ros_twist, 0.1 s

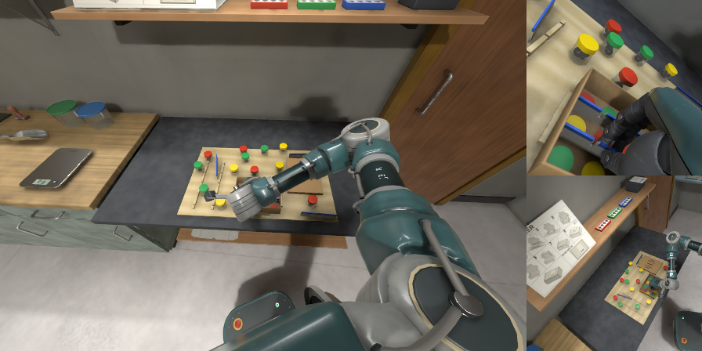R 455 -108 42, 8 -5 -100, 88 -46 9, 0, tips 15 40 124, 24 51 125, 5 53 125, -10 43 56, -22 42 51. Base. Head -21 52. Camera 124 -30 609, 57 -22 -79, -36 -93 0

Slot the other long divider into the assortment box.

twist: {linear: {x: 0.003, y: -0.003, z: -0.002}, angular: {x: 0.00, y: 0.00, z: 0.00}}
gripper: {position: 0.001}
thumb: {thumb_x: 0.000, thumb_y: 0.000, thumb_z: 0.000}
index: {index_x: 0.000, index_y: 0.000, index_z: 0.000}
middle: {middle_x: 0.000, middle_y: 0.000, middle_z: 0.000}
ring: {ring_x: 0.000, ring_y: 0.000, ring_z: 0.000}
little: {little_x: 0.000, little_y: 0.000, little_z: 0.000}
cmd_vel: {linear: {x: 0.000, y: 0.000}, angular: {z: 0.00}}
head: {pan: 0.00, tilt: 0.00}
